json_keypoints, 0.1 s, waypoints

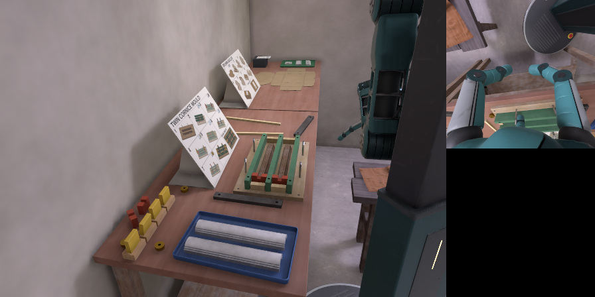R 240 -174 115, 0 0 -100, -22 98 0, 94, tips 0 -26 152, 22 13 152, -100 57 133. Base. Camera -540 667 701, 83 -28 -47, -36 -93 -8
{"arm": {"points": [239.7, -174.6, 235.1, 252.3, -230.3, 115.1, 227.6, -118.6, 115.2], "thumb": [0.0, -25.8, 152.4], "index": [22.3, 12.9, 152.4], "middle": [-99.5, 57.5, 133.5]}, "base": [0.0, 0.0, 0.000]}

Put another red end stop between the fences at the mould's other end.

{"arm": {"points": [240.6, -174.4, 235.1, 252.5, -230.0, 114.9, 228.6, -118.2, 115.2], "thumb": [0.0, -25.6, 152.3], "index": [22.6, 13.6, 152.5], "middle": [-99.8, 57.7, 133.2]}, "base": [65.3, 7.5, 0.236]}
